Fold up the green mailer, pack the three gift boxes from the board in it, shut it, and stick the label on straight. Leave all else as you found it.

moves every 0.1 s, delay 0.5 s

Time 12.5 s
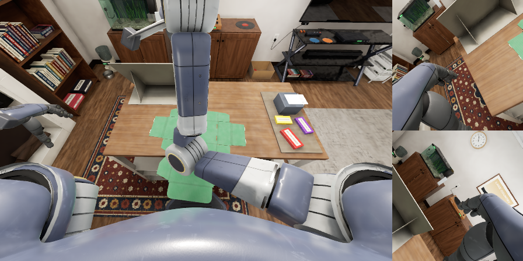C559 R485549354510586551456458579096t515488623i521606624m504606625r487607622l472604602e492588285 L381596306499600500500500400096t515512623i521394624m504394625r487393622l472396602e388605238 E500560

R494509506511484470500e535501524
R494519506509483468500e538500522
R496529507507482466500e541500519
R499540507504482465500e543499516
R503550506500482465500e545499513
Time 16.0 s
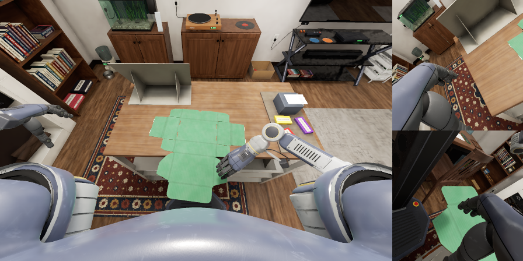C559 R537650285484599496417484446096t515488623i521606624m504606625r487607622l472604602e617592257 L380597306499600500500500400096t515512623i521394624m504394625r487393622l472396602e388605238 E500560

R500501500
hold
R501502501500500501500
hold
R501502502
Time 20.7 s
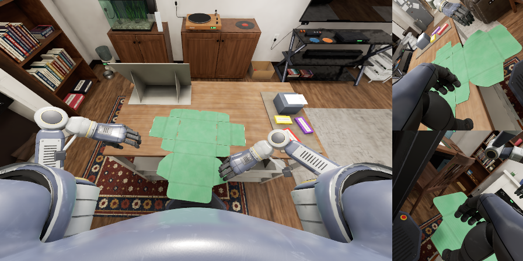C559 R536648280475596488413472459059t515510624i521584626m504584625r488585622l474584611e617592248 L429629304515599504401515500059t515490624i521416626m504416625r488415622l474416611e395613241 E500560

L511520484497515497500e488483502
L506516487497511498500e491486499
L503511492498507499500e493489495
L501506497499504499500e495493490
hold
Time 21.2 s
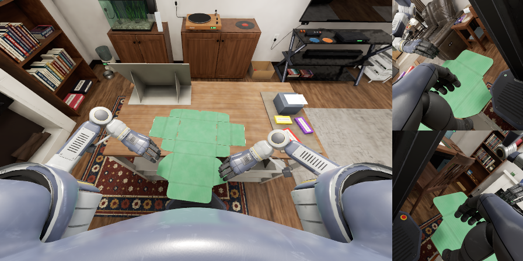C559 R536648280475596488413472459059t515510624i521584626m504584625r488585622l474584611e617592248 L445642296521597490416523549059t515490624i521416626m504416625r488415622l474416611e385602252 E500560

hold
hold
hold
R497515502 L502515502
R494527503 L505528501
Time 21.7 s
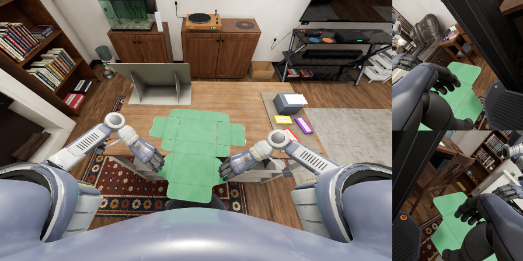C559 R536648280475596488413472459059t515510624i521584626m504584625r488585622l474584611e617592248 L448648290522596483425528560059t515490624i521416626m504416625r488415622l474416611e381597259 E500560

R493531504500499499500 L506531502500499501500
R493530504 L506529502
R491521504 L508521501
R490511503 L510512501
R492505503 L509505501e497498492
R493503503 L507502501
hold
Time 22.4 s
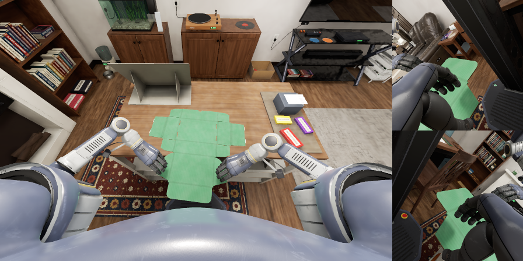C559 R533657280475596488413472459059t515510624i521584626m504584625r488585622l474584611e615596250 L450657290521596483425527560059t515490624i521416626m504416625r488415622l474416611e384601259 E500560

L501502502t499499500
Rt498502500
hold
Rt497503500 L500502501t498497500
R500501498500499500500e506491490 L501502494500499500500
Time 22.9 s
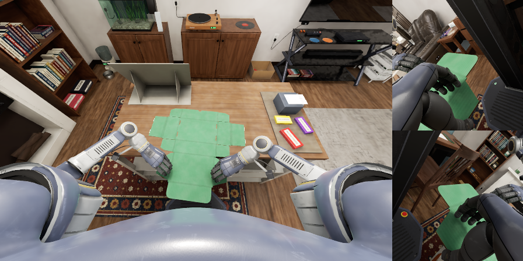C559 R528663281476596488413473458061t516508625i521584626m504584625r488585622l474584611e612601253 L455662290521596483424527560061t516492625i521416626m504416625r488415622l474416611e386603261 E500560

R501501493500498500500t497504500 L501502487500498500500t498496500
R501502490500497500500 L501501484500498500500
R501502489500497500500t498505500 L501501484500498500500
R501502490499497500500t498506500 L501502484499498500500t498495500
R501502491499497500500 L501502484499497499500
R501501491500497500500t498506499 L501502485500497499500t498494500
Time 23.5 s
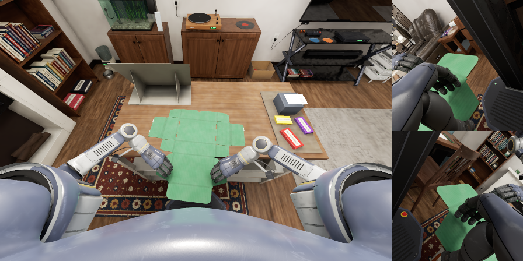C559 R528662280476596488413473458062t516507625i521584626m504584625r488585622l474584611e612600252 L455663287521596484424527559062t516493624i521416626m504416625r488415622l474416611e386604259 E500560

R501501490500497500500t498507499 L501501484500498500500t497494499
R501502490500496501500 L502501484500498500500t497493499
R500502491 L502502485500498500500e492483476
R500501495500498500500 L501502492e491484484
R499501499t497507500 L500501498t497493500
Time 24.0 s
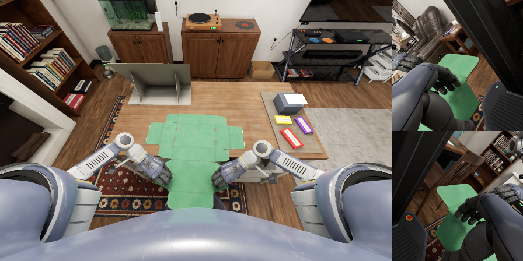C559 R529663274477596487415473454062t515507625i521584626m504584625r488585622l474584611e613599250 L456663277522596484421527554062t516493625i521416626m504416625r488415622l474416611e385603248 E500560

Lt497493500
hold
R500501502 L500501502t497492500
R504497502t497507500 L496500503
R508490503 L492497505
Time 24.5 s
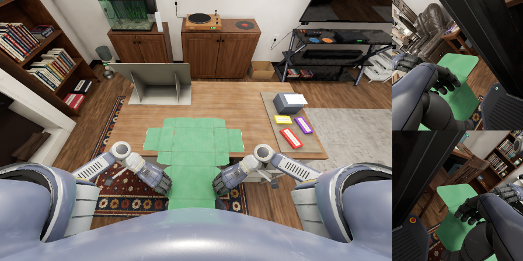C559 R530662269477596486417473450061t515508624i521584626m504584625r488585622l474584611e614597249 L456662270522596486419527552061t515492624i521416626m504416625r488415622l474416611e383599241 E500560

R509478504500501500500 L495489504
R507471507500504499500t499502500 L503482503t499498500
R499480523501514495500t502496500 L513483505499497500500t502504500
R490493541503524491500t502495500 L520489509499493499500t502506500e497492494
R486500549503529489500 L525496511499490498500t502505500e496492497
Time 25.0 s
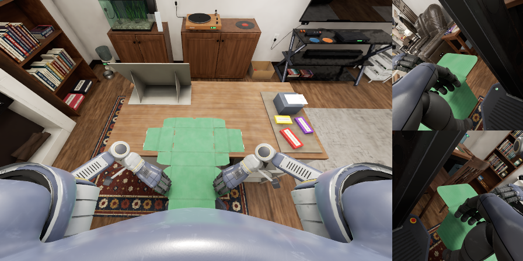C559 R531661269477596486417473450058t514511624i521584626m504584625r488585622l474584611e615596248 L455662270523596485419527552057t514488624i521416626m504416625r488415622l474416611e382598241 E500560

R485501551502531489500 L528500512499488498500t501503500e500499493
R484500551501531489500 L529501512499488498500
R484499551500531489500 L529501512500488498500
R485500552499531489500 L529501512500488498500e500500496
R485501552498531489500 L528501512499488498500e498497500
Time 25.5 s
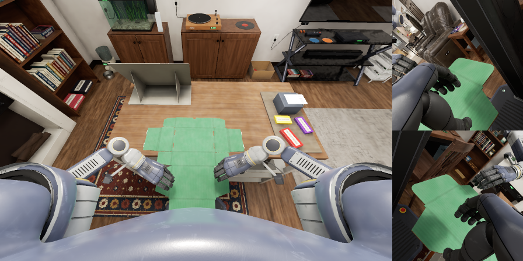C559 R530651282483598494405483473058t514511624i521584626m504584625r488585622l474584611e617592247 L461654273525596486416528546058t514489624i521416626m504416625r488415622l474416611e381597243 E500560

R485501554497531489500 L521501509499491498500e499498495
R486501554496531490500 L513502506500494498500e499498491
R486502553494531490500 L506502504e497496490
R486502553493531491500
R486502554492531492500
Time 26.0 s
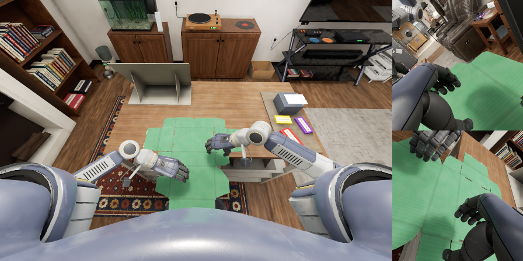C559 R522650308503600497405503530059t514510624i521584626m504584625r488585622l474584611e611600263 L478653278531595491409532525060t515490624i521416626m504416625r488415622l474416611e384602246 E500560

R487502554491531493500e465488542
R487502554491531494500e465483539
R487502554491531495500e463481535
R488502553490530496500e461480531
R488502550490528498500e462479525
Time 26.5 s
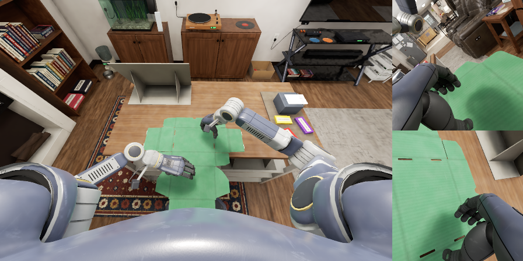C559 R514649335514597480439524576059t514510624i521584626m504584625r488585622l474584611e592607288 L483653280534594493408534518060t515490624i521416626m504416625r488415622l474416611e385603247 E500560

R492502532494518499500
R498502513
hold
R501502503500500500500
hold
